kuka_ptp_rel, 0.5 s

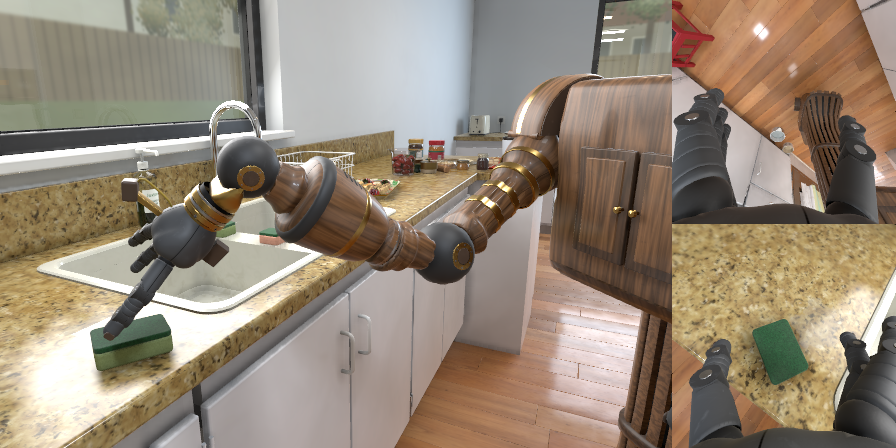R joints 55 -16 68 -28 -80 95, 831 -141 298, 69 -21 -69, -11 -98 19, 126, tips 0 -74 145, 23 102 129, 0 73 146, -23 102 129. L joints -12 140 121 -49 56 -67, 435 370 329, 0 0 -100, 0 -100 0, 126, tips 0 76 145, 23 -74 147, 0 -74 147, -23 -74 147. Torso joints 661. Camera 731 478 532, -28 -93 -25, -96 29 -2

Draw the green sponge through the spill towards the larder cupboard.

R: PTP_REL {A1 3.95, A2 0.04, A3 -0.17, A4 0.58, A5 -3.67, A6 -0.84}
R: SET_thumb({thumb_x 0.0, thumb_y -1.0, thumb_z -0.7})
